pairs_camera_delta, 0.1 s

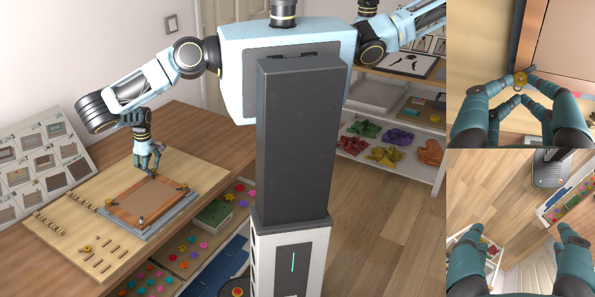R 480 -331 1340, 4 84 55, -99 11 -10, 112, tips 19 -66 131, 19 66 131, -19 66 131, -19 -66 131. L -275 74 1415, 4 83 55, -43 51 -74, 18, tips 19 16 130, 19 -17 130, -19 -5 130, -19 5 130. Base. Camera 904, -4 -83 -55

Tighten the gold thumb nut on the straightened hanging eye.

R: position x=+0 y=+0 z=+0 thumb thumb_x=+0 thumb_y=+0 thumb_z=+0 index index_x=+0 index_y=+0 index_z=+0 middle middle_x=+0 middle_y=+0 middle_z=+0 ring ring_x=+0 ring_y=+0 ring_z=+0 | L: position x=+4 y=-3 z=+4 rotation rx=+0.7 ry=+15.9 rz=+10.4 grip=-15 thumb thumb_x=+0 thumb_y=-18 thumb_z=-8 index index_x=+0 index_y=+27 index_z=-13 middle middle_x=+0 middle_y=+24 middle_z=-16 ring ring_x=+0 ring_y=-25 ring_z=-16 | base forward=+0 left=+0 turn_left=+0.0
